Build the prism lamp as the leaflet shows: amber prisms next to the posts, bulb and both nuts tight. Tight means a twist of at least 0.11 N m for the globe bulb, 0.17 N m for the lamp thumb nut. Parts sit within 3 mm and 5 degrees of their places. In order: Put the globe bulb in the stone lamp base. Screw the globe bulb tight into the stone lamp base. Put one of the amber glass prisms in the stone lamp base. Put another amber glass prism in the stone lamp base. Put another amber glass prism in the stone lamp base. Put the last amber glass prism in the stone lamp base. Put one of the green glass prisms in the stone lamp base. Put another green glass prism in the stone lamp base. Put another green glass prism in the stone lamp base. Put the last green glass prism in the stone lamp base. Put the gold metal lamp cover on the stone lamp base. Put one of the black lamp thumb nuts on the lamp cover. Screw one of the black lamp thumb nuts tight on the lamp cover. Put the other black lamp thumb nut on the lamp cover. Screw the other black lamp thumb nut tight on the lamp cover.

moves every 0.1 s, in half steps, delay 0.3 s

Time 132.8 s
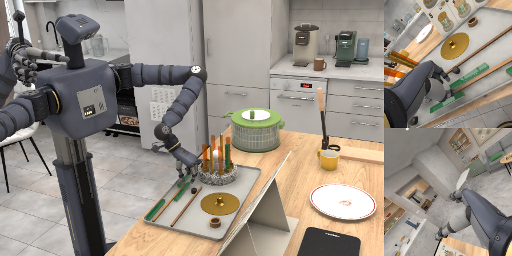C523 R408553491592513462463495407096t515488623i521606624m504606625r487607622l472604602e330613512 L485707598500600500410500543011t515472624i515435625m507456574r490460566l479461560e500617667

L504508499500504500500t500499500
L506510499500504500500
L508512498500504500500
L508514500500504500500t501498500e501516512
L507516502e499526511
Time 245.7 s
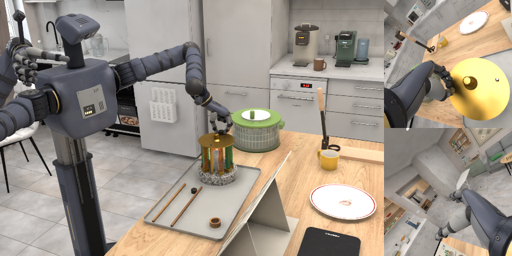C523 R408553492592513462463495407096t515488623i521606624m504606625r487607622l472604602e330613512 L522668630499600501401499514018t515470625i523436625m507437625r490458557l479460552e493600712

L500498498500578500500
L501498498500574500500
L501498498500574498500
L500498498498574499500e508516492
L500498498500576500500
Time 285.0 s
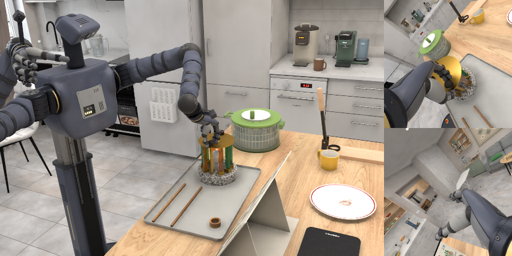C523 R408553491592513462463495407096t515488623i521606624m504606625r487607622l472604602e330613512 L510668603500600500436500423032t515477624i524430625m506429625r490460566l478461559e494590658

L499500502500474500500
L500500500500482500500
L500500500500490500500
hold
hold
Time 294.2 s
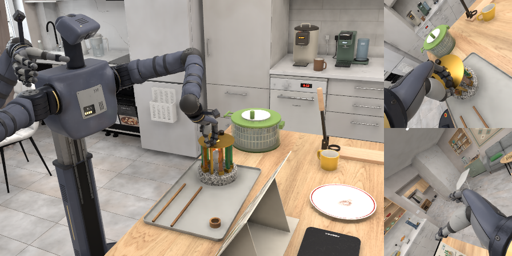C523 R408553491592513462463495407096t515488623i521606624m504606625r487607622l472604602e330613512 L510668604500600500443500418018t515469624i524436625m506436625r490460565l479461558e496595659

L500500502500588500500t500493498r500500497l500500498
L500498500500604500500r500500497l500500498
L500498500500608500500e507492591
L500500500500608500500r499499497l500499498
L498500500500610500500e498504606
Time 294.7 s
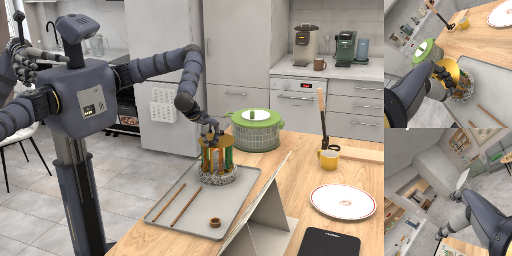C523 R408553491592513462463495407096t515488623i521606624m504606625r487607622l472604602e330613512 L510668604500600500414500449017t515469624i523437625m506436625r491460560l479460554e497592666

L498498499498608500500
L498498499498604500500m500504499r500499499l500499499
L498498500500596500500e489514571
L498500500500584500500
L498500499498572500500r500498499
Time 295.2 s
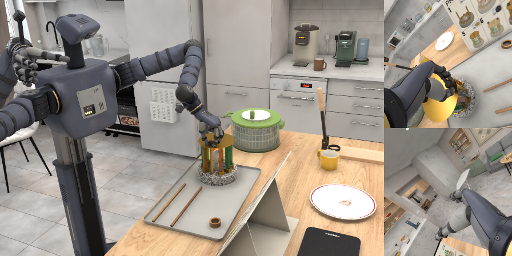C523 R408553492592513462463495407096t515488623i521606624m504606625r487607622l472604602e330613512 L510668604500600501411499545017t515469624i523437625m506437625r490459557l479459552e497593692

L500500498498566500500
L500498500500566500500e502522508
L500498500500566500500e507546504
L500500498500566500500
L500498498500570500500e511556487
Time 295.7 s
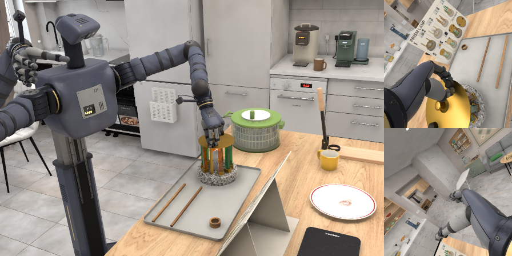C523 R408553492592513462463495407096t515488623i521606624m504606625r487607622l472604602e330613512 L510668604500600500466500594017t515469624i523437625m506437625r490457556l478459551e495596703

L498498499500582500500e515564469
L498500500500592500500
L498500500500600500500
L498498500500606500500e516514407
L498500499500610500500
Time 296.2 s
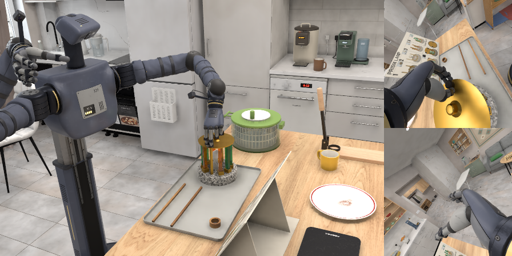C523 R408553492592513462463495407096t515488623i521606624m504606625r487607622l472604602e330613512 L510668604500600501530499595017t516470624i523437625m506437625r490457556l478459551e498610701

L498500499500606500500e506502393
L498498500502588500500e496490412
L498498500502566500500t498492498i500503499
L498498500502536500500
hold
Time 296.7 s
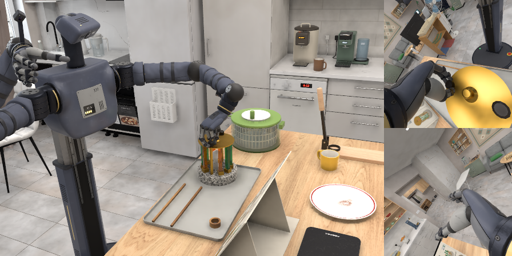C523 R408553492592513462463495407096t515488623i521606624m504606625r487607622l472604602e330612512 L510668604500600499595500531017t516470624i523438625m506437625r490457556l478459551e501615678

hold
L498498500501500498500
Lt499494498i500502499m500502499
L500498500500498498500t500498500i500501500m500501500
L500498500500490498500t500501500i500499500m500499500
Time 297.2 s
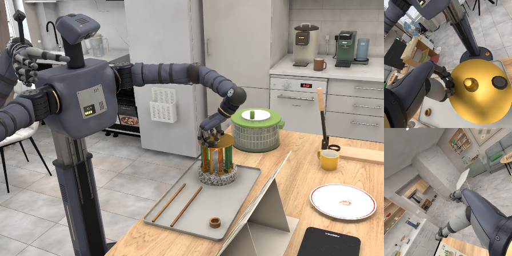C523 R408553492592513462463495407096t515488623i521606624m504606625r487607622l472604602e330613512 L510668604499600500600501501017t515470624i524438625m506437625r490457556l478459551e500614669

L498494500500470500500t500502500i500498500m500498500e502490526
L500492500500446500500t500503500i500496500m500496500
L500492502500420500500t500504500i500495500m500494500
L501494504500400500500t500505500i500494500m500494500r500501502l501502503
L501496504498392500500t500503500r500502506l501502506e490488608
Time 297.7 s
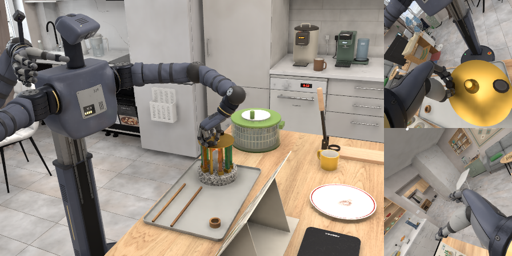C523 R408553491592513462463495407096t515488623i521606624m504606625r487607622l472604602e330613512 L510667604500600500599500510021t515472625i524437625m506436625r490457556l478459551e500613672

L500498502498392499500r500502504l500501504
L498500500498400500500r500502506l500501502
L498500499498408500500r500501505l500500502e484470558
L500500498498416500500
L500498500498424499500
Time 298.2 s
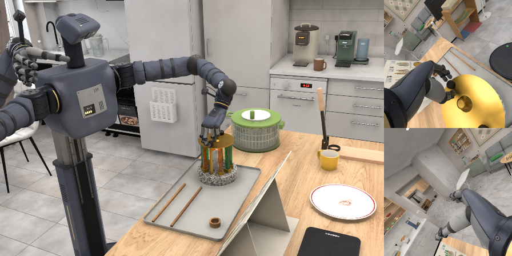C523 R408553492592513462463495407096t515488623i521606624m504606625r487607622l472604602e330612512 L510666604501600501556499583032t515477624i524430625m506429625r490459560l479461556e499610695

L498500500500428500500r500500501l500500502
L498500500500428500500
L500500500500426500500e501496496
L500500498500424500500
L501498498500418500500
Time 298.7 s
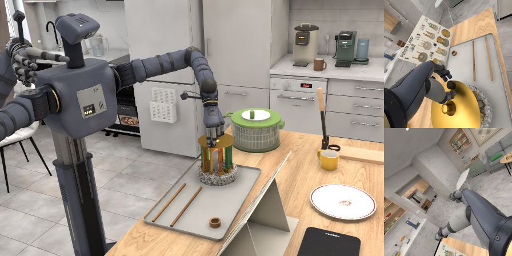C523 R408553492592513462463495407096t515488623i521606624m504606625r487607622l472604602e330612512 L510666604500600500483500599033t515477624i524429625m506429625r490460565l478461558e496603705

L502500500500408500500
L500500500500400500500e514484426
L500500498500394500500
L501498498502392500500
L500502500502390500500e504492392
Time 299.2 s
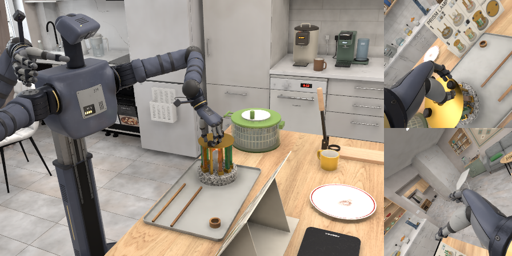C523 R408553492592513462463495407096t515488623i521606624m504606625r487607622l472604602e330613512 L510666604499600500421500562033t515477624i524429625m506429625r490460566l478461559e498602699

L500502500502390500500
L498502500502390501500e491492399
L498506500503398503500e483474409
L498506500502418501500e481472426
L498506500502444500500
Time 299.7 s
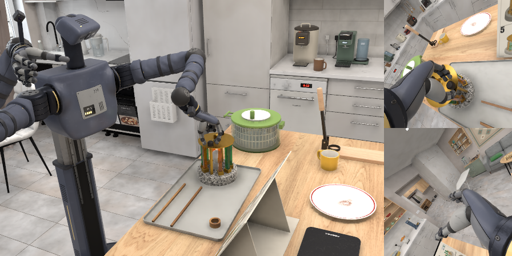C523 R408553491592513462463495407096t515488623i521606624m504606625r487607622l472604602e330613512 L510666604501600499405500469033t515477624i524429625m506429625r490460566l478461559e499600674

L500504502502474500500
L500502502
hold
Lm501499500
Lt500495500i500505500m500505500
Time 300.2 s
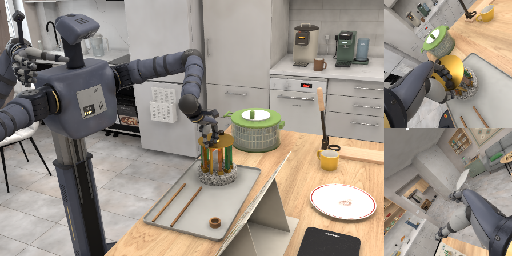C523 R408553491592513462463495407096t515488623i521606624m504606625r487607622l472604602e330613512 L510668604501600500442500418032t515477624i524429625m506429625r490460566l478461559e496597659

hold
Lt500495500m500505500
Lt500495500i500505500m500505500
Lt500496500i500505500m500505500
Lt500498500m500505500
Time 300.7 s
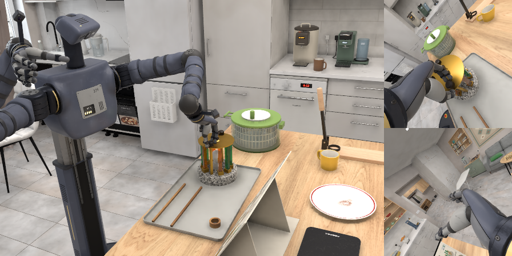C523 R408553491592513462463495407096t515488623i521606624m504606625r487607622l472604602e330613512 L510668604500600500442501419025t515474624i524433625m506433625r490460566l478461559e496597659

Li499501500m500501500
Lt500494498i499502499m500503498r500500499
Lt501490497i499504499m500504498r500500497l501500497
hold
L500500500500510500500r500500497
L500498500500534500500m500505498r500500497l501499498
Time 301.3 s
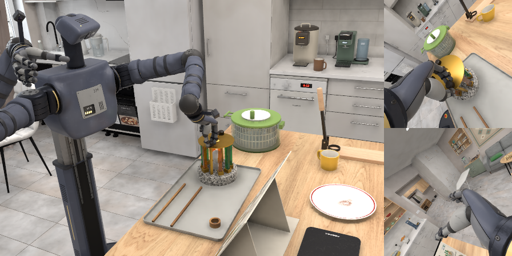C523 R408553492592513462463495407096t515488623i521606624m504606625r487607622l472604602e330613512 L510668604500600500442501419018t515471625i524437625m506437626r490460565l478461559e496597659

L500498502498562500500i499505498l501499498e503480538
L500498502498586500500t500492498r500500497l500499498
L500498500500602500500
L500498500500608500500i499504499r500499497l500500498e506492589
L500498500500610500500
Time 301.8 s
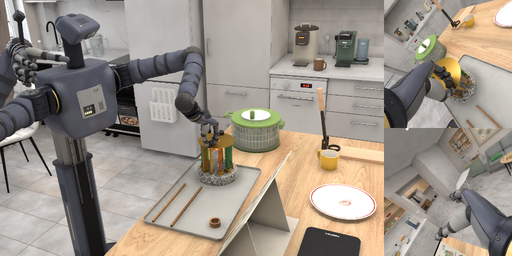C523 R408553491592513462463495407096t515488623i521606624m504606625r487607622l472604602e330613512 L510668604500600500419500441017t516470624i524437625m506438625r490460561l479460555e497595663

L500498500500610500500l500499498e497506602
L500498500500608500500r499499498
L498498500498604500500e488514590
L498498500498596500500
L498498500499582502500t499491498r500498499l500500499
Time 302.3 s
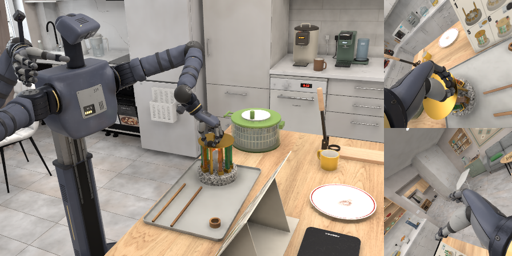C523 R408553492592513462463495407096t515488623i521606624m504606625r487607622l472604602e330613512 L510668604500600501407500537017t516470624i524437625m506438625r491459558l479459552e498594687

L498498500500572502500
L498498500500568500500
L500498500500566500500e501522512
L500498500500566500500e505536505
L500498500498566500500e509552496
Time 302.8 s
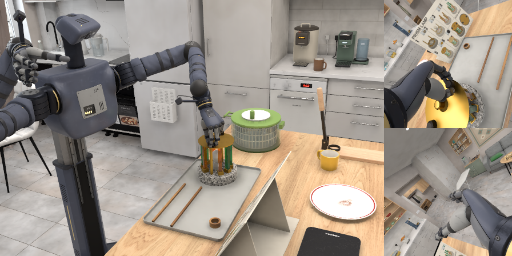C523 R408553491592513462463495407096t515488623i521606624m504606625r487607622l472604602e330613512 L510668604500600501461499592017t515470624i524437625m506437625r490457556l478459551e495597703

L500498498498574500500e513566484
L500498500500586500500
L498498500500596500500
L498498500500604500500
L498498500500608500500
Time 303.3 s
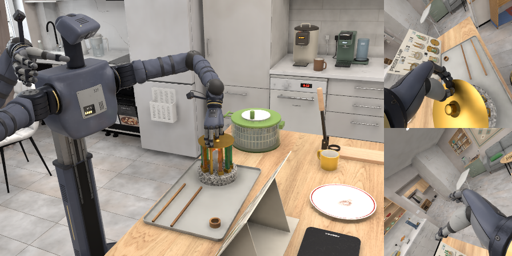C523 R408553492592513462463495407096t515488623i521606624m504606625r487607622l472604602e330613512 L510668604500600500524500597017t515470624i524437625m506438625r490457556l478459551e497608703

L498498500500610500500
L498498500502604500500e503502396
L498498500502586500500e499490414
L498498500501560498500
L498498500501530498500
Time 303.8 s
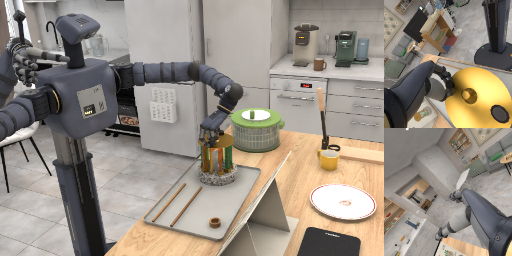C523 R408553491592513462462495407096t515488623i521606624m504606625r487607622l472604602e330613512 L510668604500600499593501536017t515470625i524437625m506437625r490457556l478459551e501615682

hold
hold
hold
L498498500500498498500t499495498i500502499m500502499
L500496500500492500500t500499500i500501500m500501500
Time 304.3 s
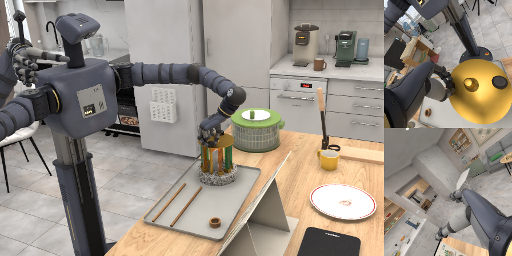C523 R408553492592513462463495407096t515488623i521606624m504606625r487607622l472604602e330612512 L510668604499600500600501500017t515470625i524438625m506438625r490457556l478459551e500614669

Re498500500 L500494502500472500500t500501500i500499500m500499500e502492524
L500490502500448500500t500502500i500497500m500497500
L499490502500422498500t500503500i500496500m500496500
L499494502500402500500t500506500i500494500m500493500r500501501l500501501e498494598
L500498502500392500500r500501502
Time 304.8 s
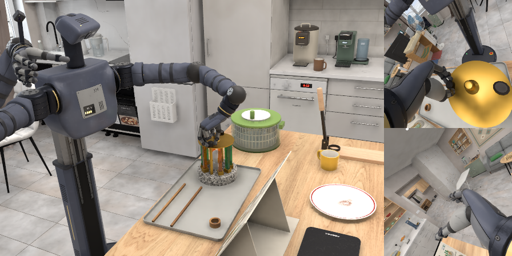C523 R408553491592513462463495407096t515488623i521606624m504606625r487607622l472604602e330612512 L510667604500600500599500515020t515472625i524436626m506437626r490457556l478459551e500614671

L500498502498392500500t500503500r500502506l501502505
L500500500498400500500r500501504l501501504e482482585
L500498500498408499500i500499500r500502507e483464562
L498500499500414498500r500501505l500499503
L498500500498422500500l500500503
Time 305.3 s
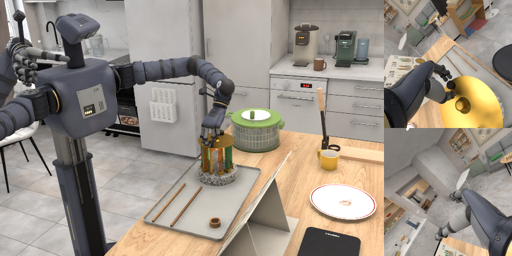C523 R408553492592513462463495407096t515488623i521606624m504606625r487607622l472604602e330612512 L510666604500600501550499587033t515478625i524430625m506429626r490459559l478460554e499612695

L498500500498428500500r500500502
L500500500500430500500
L500500500500426500500l500500501e501496496
L500500500500424500500
L500500498500418500500
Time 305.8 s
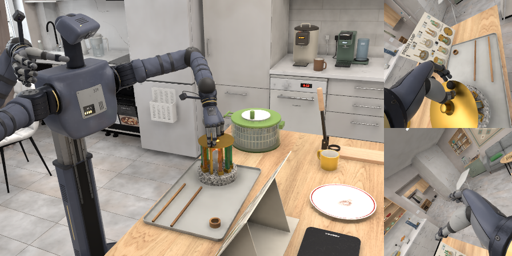C523 R408553492592513462463495407096t515488623i521606624m504606625r487607622l472604602e330612512 L510666604500600500478500598033t515478625i524429625m506429626r490460566l478460558e496604706

L501498498500410500500
L501498498500402500500e516490424
L502500500500394500500l501501501
L500502500502390500500e510486394
L500502500502390500500
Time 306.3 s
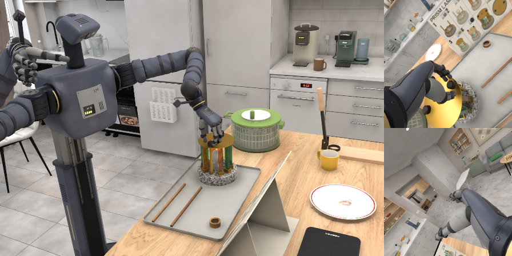C523 R408553492592513462463495407096t515488623i521606624m504606625r487607622l472604602e330612512 L510666604499600500417500556033t515478625i524429625m506429626r490460566l478460559e497603700

L500500498502390500500
L498502499502390501500e491486397
L498506500502398501500e480458406
L499504502502416501500e479460425
L498506500502440501500e483474449
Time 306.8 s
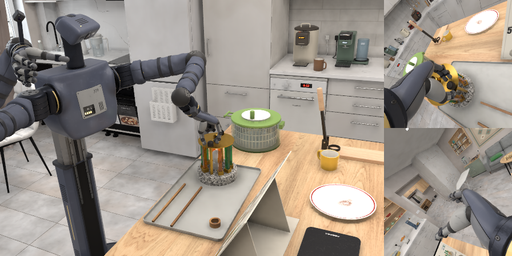C523 R408553491592513462463495407096t515488623i521606624m504606625r487607622l472604602e330612512 L510666604500600499408500461033t515478625i524429625m506429626r490460566l479461560e500602675

L500504500502470501500
hold
L499500502500500500500
L499500502
hold
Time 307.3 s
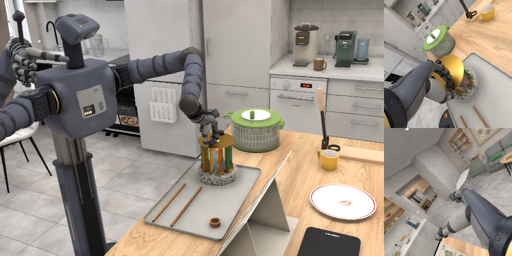C523 R408553491592513462463495407096t515488623i521606624m504606625r487607622l472604602e330612512 L510667604500600500442500418033t515478625i524429625m506429626r490460566l479461560e496595658

Lt500493500i500505500m500505500
hold
Li500506500m500506500
Lt500494500i500506500m500506500
Lt500497500i500506500m500506500
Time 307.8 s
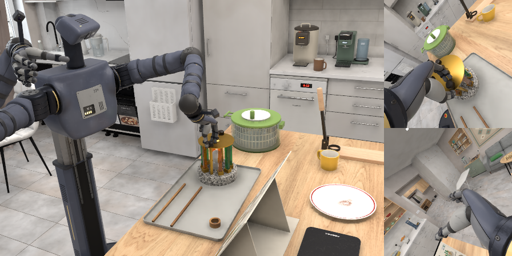C523 R408553491592513462463495407096t515488623i521606624m504606625r487607622l472604602e330612512 L510667604500600500442500418028t515475625i524431626m506432626r490460566l479461560e496595658

Lt500500499i500504500m500506500
Lt500495498i499502499m500502499
Lt501490497i499504498m500503498r500500498l500499498
L500500498500508500500t501487497r500500497l501500497
L500500500500532500500t501489498
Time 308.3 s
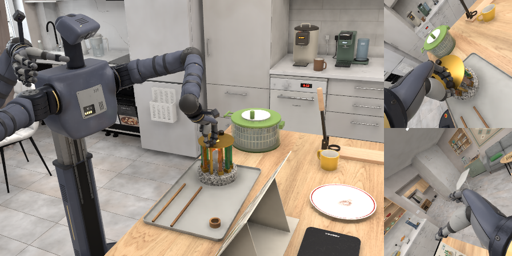C523 R408553492592513462463495407096t515488623i521606624m504606625r487607622l472604602e330612512 L510667604500600500442500418019t515472625i524437626m506438626r490460566l479461560e496595659

L500498500500560500500i499505499m500504498r500500497l501500497
L502498500500586500500r500500497e506480556
L502498501498602500500l500500498
L500498500498608500500r500500497l500500498e507490591
L500500500500608500500
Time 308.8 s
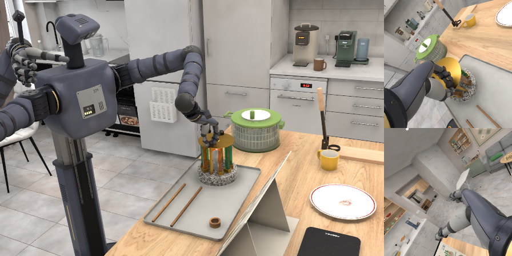C523 R408553491592513462463495407096t515488623i521606624m504606625r487607622l472604602e330612512 L510668604500600501420501440017t515469625i524436626m506437625r490460562l479461556e496594662

L500498500500608500500r500499497l500499498e498506599
L500498500500608500500
L500498500500604500500e490514589
L500498500498598500500t500490497r499499498l500499499
L500500500498586500500
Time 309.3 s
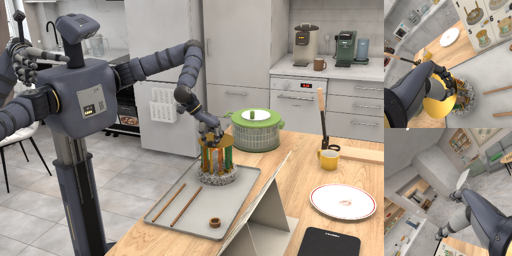C523 R408553492592513462463495407096t515488623i521606624m504606625r487607622l472604602e330612512 L510668604500600501406500534017t515470625i524437626m506438625r491460558l479460553e497592686

L500500500500574500500e493504529
L500498498500566500500r500498499l500499499
L500498498500564500500e501524514
L500498500500564500500e507550511
L500498500500566500500
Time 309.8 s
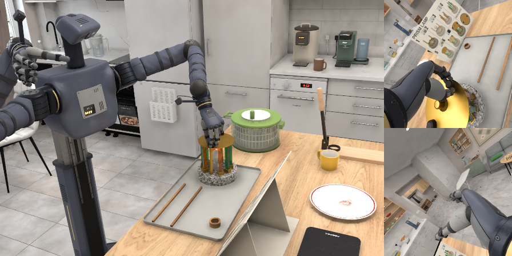C523 R408553492592513462463495407096t515488623i521606624m504606625r487607622l472604602e330612512 L510668604500600501465499594017t515470625i524437626m506438625r490458556l478459552e495595703

L500498500500572500500e512558489
L500498498500582500500e514562474
L500498500500590500500
L498498500500598500500
L498498500500606500500
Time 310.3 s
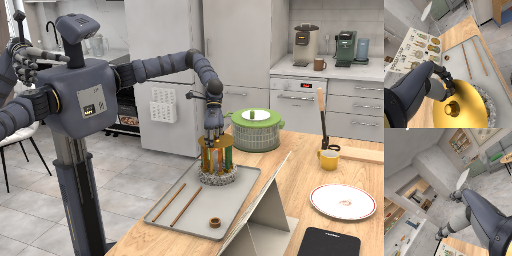C523 R408553492592513462463495407096t515488623i521606624m504606625r487607622l472604602e330612512 L510668604500600501521499598018t515470624i524437626m506438625r490457556l478458551e497606703

L498498500500610500500e511508396
L498498499502608500500
L498498500502590500500e499492405
L498498500502568500500
L498498500502538500500
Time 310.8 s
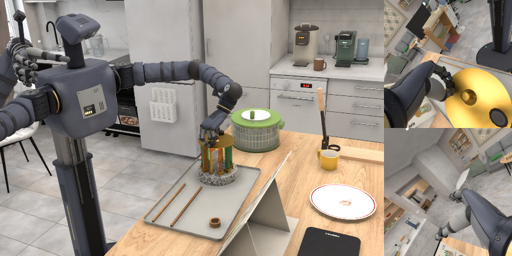C523 R408553491592513462463495407096t515488623i521606624m504606625r487607622l472604602e330612512 L510668604500600499595500532018t515470624i524437626m506438625r490457556l478458551e501614678

L498498500501514498500
hold
hold
hold
hold
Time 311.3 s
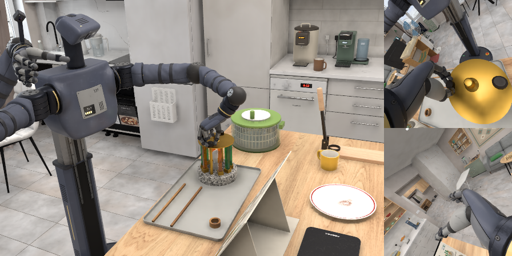C523 R408553492592513462463495407096t515488623i521606624m504606625r487607622l472604602e330612512 L510668604500600500600500501018t515470624i524437626m506438625r490457556l478458551e500614669

Lt499490498m500503499
L499496502
hold
hold
L498496500500498500500t500493498i500503499m500503499
L498496500500492500500t500498500i500501500m500501500
